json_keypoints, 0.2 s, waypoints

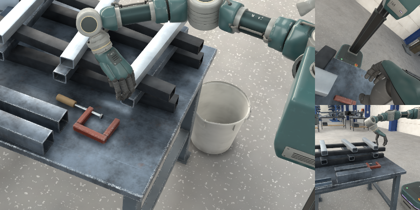R 571 -61 866, 0 0 -100, -97 26 0, 39, tips 15 20 125, 21 74 125, 4 74 125, -13 75 122, -28 77 110. Camera 158 906 1923, 20 -66 -73, -92 -37 9
{"arm": {"points": [571.0, -61.1, 985.9, 599.6, -68.7, 865.9, 542.8, -53.6, 865.8], "thumb": [14.8, 20.2, 124.5], "index": [20.8, 73.7, 125.3], "middle": [4.1, 74.1, 125.1], "ring": [-12.6, 74.5, 121.9], "little": [-27.7, 76.5, 109.6]}}

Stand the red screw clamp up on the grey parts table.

{"arm": {"points": [579.0, -54.4, 980.4, 606.3, -66.6, 860.5, 551.8, -42.6, 860.4], "thumb": [14.9, 19.9, 124.5], "index": [20.8, 74.2, 125.3], "middle": [4.1, 74.4, 125.1], "ring": [-12.6, 75.1, 121.8], "little": [-27.7, 76.9, 109.6]}}
